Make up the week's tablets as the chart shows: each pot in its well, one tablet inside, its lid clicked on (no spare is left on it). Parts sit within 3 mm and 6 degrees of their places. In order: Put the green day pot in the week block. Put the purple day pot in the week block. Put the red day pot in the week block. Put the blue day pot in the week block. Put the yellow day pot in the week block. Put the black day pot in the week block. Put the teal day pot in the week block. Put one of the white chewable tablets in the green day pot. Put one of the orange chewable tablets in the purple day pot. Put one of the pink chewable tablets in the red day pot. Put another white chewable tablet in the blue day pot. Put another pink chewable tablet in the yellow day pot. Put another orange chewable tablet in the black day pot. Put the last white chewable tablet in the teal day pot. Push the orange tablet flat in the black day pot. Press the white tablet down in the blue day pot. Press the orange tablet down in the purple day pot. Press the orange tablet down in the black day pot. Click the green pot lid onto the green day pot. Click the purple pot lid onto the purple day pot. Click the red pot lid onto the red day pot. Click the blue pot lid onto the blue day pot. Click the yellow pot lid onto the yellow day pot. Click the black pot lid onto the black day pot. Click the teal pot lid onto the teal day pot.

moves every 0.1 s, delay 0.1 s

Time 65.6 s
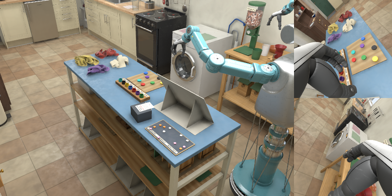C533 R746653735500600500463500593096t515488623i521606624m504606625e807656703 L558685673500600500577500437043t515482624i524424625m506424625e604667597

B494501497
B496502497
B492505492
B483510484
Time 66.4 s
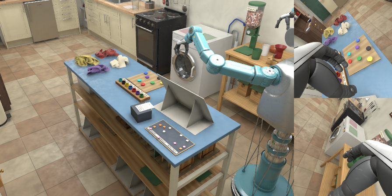C533 R756654718500600500471500596096t515488623i521606624m504606625e814656681 L564685672500600500572500430043t515482624i524424625m506424625e603667593

B450533452
B447535448
B445535447
B446535447
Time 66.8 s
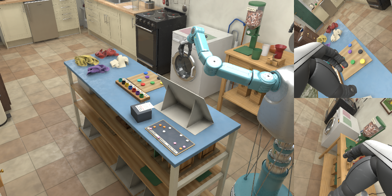C533 R768654688500600500485500599096t515488623i521606624m504606625e819656644 L570685672500600500561500420043t515482624i524424625m506424625e597667587

B448535449
B451533452
B455529457
B461525462
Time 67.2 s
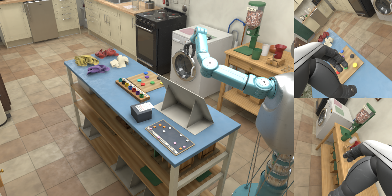C533 R775653655500600500501500600096t515488623i521606624m504606625e819656603 L578685670500600500547500412043t515482624i524424625m506424625e591667583

B468520469
B476515477
B484510485
B493504493
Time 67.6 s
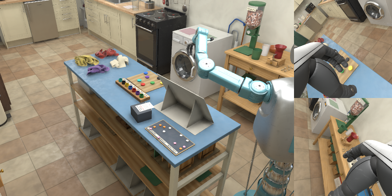C533 R777653634500600500511500599096t515488623i521606624m504606625e815656578 L582685668500600500538500408043t515482624i524424625m506424625e587667580

B497502498
B496504498
B491507496
B487511494
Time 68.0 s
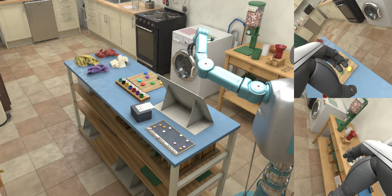C533 R777654631500600500512500599096t515488623i521606624m504606625e814656574 L583685669500600500537500407043t515482624i524424625m506424625e585667580

B482516493
B478519491
B475522489
B472525488
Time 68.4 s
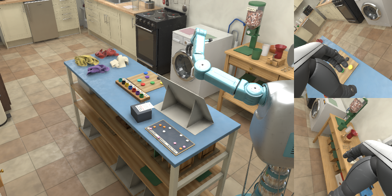C533 R772654623500600500515500599096t515488623i521606624m504606625e808656565 L578685664500600500535500406043t515482624i524424625m506424625e579667576

B469528487
B465531485
B462534484
B460536483
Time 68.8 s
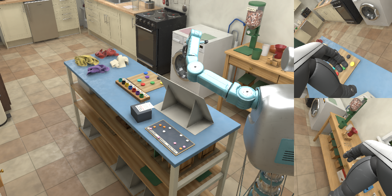C533 R762654608500600500519500598096t515488623i521606624m504606625e796656549 L570685657500600500531500405043t515482624i524424625m506424625e568667569

B458539481
B455541480
B453543480
B451544479
